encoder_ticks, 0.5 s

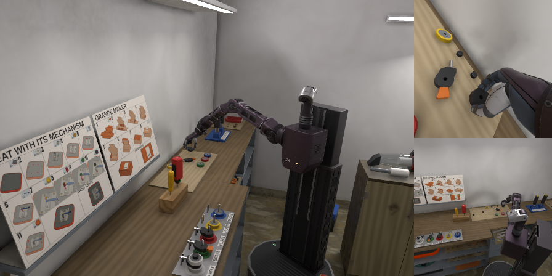R joints -18 117 -63 67 45 28 98, 266 -704 66, 1 0 -100, 82 -57 1, 34, tips 13 15 104, 20 60 106, 6 63 106, -8 34 50, -18 33 45. Torso joints 556. Base. Camera 1471 910 817, -61 -73 -32, -78 63 4
1843,3380,1328,2813,2560,2367,3167,34,13,15,104,20,60,106,6,63,106,-8,34,50,-18,33,45,556,0,0,2048

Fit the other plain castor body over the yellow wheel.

1986,3499,1390,3156,2575,2145,3048,19,15,39,98,19,49,102,5,51,102,-8,35,48,-18,34,43,556,0,0,2048
